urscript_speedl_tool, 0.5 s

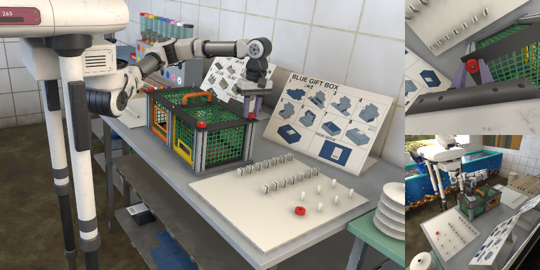R 195 414 1137, 0 100 0, -95 0 -32, 29. Base. Camera 1405, 3 41 91, 100 -6 0

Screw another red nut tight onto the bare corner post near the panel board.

speedl(in_tool([0.000, -0.001, 0.000, 0.01, 0.00, 2.24]), a=5)
rq_move(211)
set_base([0.000, 0.000, 0.000])
